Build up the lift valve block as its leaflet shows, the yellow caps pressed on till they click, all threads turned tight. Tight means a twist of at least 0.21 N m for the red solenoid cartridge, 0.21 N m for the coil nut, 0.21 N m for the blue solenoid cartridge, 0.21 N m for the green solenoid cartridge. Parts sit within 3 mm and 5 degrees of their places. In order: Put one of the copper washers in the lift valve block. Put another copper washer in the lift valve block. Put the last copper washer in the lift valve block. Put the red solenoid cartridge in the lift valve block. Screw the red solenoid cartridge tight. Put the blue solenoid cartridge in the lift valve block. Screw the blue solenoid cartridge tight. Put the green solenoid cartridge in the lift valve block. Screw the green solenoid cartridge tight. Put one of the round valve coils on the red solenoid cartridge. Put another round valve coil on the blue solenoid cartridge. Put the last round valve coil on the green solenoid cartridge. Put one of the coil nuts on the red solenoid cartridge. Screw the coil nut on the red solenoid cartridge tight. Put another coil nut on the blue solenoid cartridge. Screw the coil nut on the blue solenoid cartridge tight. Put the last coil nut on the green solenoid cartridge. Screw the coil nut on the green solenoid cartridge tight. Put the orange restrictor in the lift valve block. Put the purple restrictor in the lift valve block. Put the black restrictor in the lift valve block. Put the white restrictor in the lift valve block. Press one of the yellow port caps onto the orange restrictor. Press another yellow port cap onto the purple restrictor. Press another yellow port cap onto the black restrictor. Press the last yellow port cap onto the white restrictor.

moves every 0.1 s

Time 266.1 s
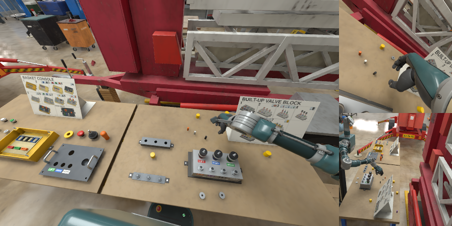C549 R570632339499600500521501598037t515521624i523572625m506573625r490540566l478540559e620567254

R503530552500536500500
R508530551500534499500e463522551
R513530550500533499500
R517530548500530499500
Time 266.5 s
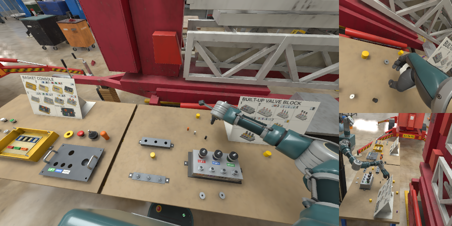C549 R574644361499600500566500575037t515521624i523572625m506573625r490540566l478540559e604577276

R519531544500526500500
R518529535501519500500
R516527526501514500500
R510523514500508499500
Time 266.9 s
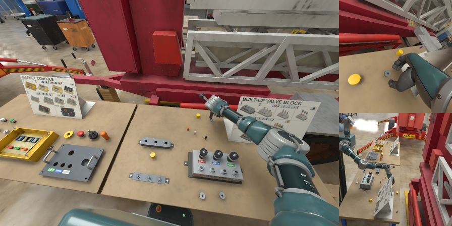C549 R581656377499600500586501552037t515521624i523572625m506573625r490540566l478540559e587584288

R504519503500503499500
R501512498
hold
hold
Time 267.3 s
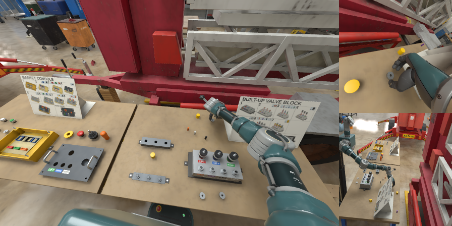C549 R582662379500600500587500549037t515521624i523572625m506573625r490540566l478540559e583586289

hold
R500504499
R500508499
R500511499
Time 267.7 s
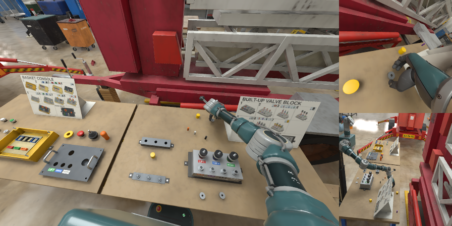C549 R583664379500600500587500549037t515521624i523572625m506573625r490540566l478540559e582587289

R499511499
R498509499
R499506499t500502500i500498500m500498500
R499504499t500504500i500495500m500495500
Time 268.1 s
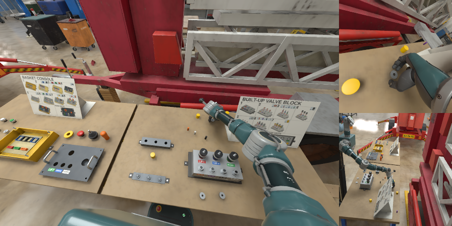C549 R583668379500600500587500549035t515522624i523571625m506572625r490540566l478540559e580589290

R499502499
Rt500503500i500495500m500495500
Rt500503500i500495500m500495500
Ri500495500m500495500
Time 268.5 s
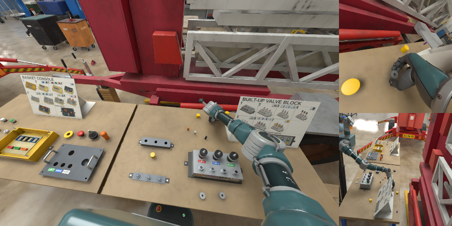C549 R583669379500600500587500549025t515526624i524565625m506565625r490540566l478540559e579589290

Rt500503500i500495500m500495500
Rt500499500i500497500m500498500
Rt500504499m500499499
Rt501511498i499497499m500497498r500500497l501500498
